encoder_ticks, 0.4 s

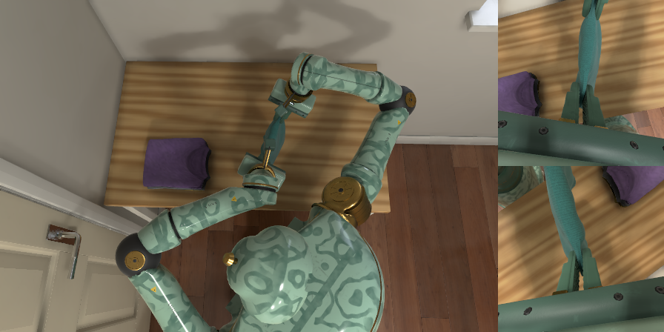R joints 68 85 -25 125 156 -125 -19, 371 -347 1085, 16 26 -95, 94 26 23, 7. L joints 121 -10 -81 107 101 -86 70, 328 -215 1089, 34 -51 -79, -94 -25 -24, 7. Torso joints 262. Base. Camera 137 44 2015, 22 -23 -95, -78 -63 -3
2825,3017,1762,3472,3826,629,1831,7,3428,1931,1124,3260,3201,1067,2840,7,262,0,0,2048

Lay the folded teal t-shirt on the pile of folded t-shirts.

2825,3016,1762,3472,3826,628,1832,6,3428,1931,1124,3261,3200,1067,2842,5,262,32,-19,2180
